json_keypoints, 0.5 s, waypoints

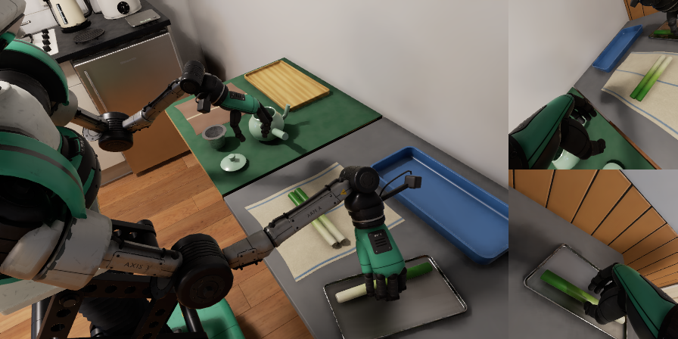R 529 -361 26, 0 0 -100, -25 -97 1, 22, tips 15 30 124, 21 66 125, 4 68 125, -13 66 122, -28 68 109. L 480 98 144, 3 -1 -100, -94 33 -3, 45, tips 15 -17 125, 21 -77 125, 4 -77 125, -12 -77 122, -28 -79 109. Base. Camera 234 -616 692, 23 71 -66, 88 -44 -17
{"right": {"points": [529.7, -360.5, 146.3, 534.5, -340.5, 26.2, 523.8, -381.5, 26.4], "thumb": [15.0, 30.1, 123.8], "index": [21.0, 66.4, 125.0], "middle": [4.1, 68.3, 125.0], "ring": [-12.6, 66.3, 121.7], "little": [-27.7, 68.4, 109.0]}, "left": {"points": [475.8, 99.3, 264.1, 449.5, 109.0, 143.1, 510.3, 87.4, 145.3], "thumb": [14.9, -17.3, 124.7], "index": [20.8, -77.0, 125.2], "middle": [3.9, -76.7, 125.0], "ring": [-12.2, -77.3, 121.5], "little": [-27.8, -79.1, 108.9]}, "base": [0.0, 0.0, 0.000]}

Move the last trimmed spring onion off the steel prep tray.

{"right": {"points": [529.4, -360.0, 140.7, 531.7, -349.3, 20.7, 525.8, -371.8, 20.8], "thumb": [15.5, 35.6, 122.8], "index": [21.0, 62.5, 124.7], "middle": [4.1, 65.2, 124.9], "ring": [-12.6, 61.9, 121.7], "little": [-27.8, 63.7, 109.1]}, "left": {"points": [476.1, 99.2, 263.9, 449.5, 109.0, 142.9, 510.6, 87.3, 145.1], "thumb": [15.0, -17.0, 124.7], "index": [20.7, -76.3, 125.7], "middle": [4.4, -77.0, 124.8], "ring": [-12.2, -77.8, 121.5]}, "base": [0.2, 0.2, 0.000]}
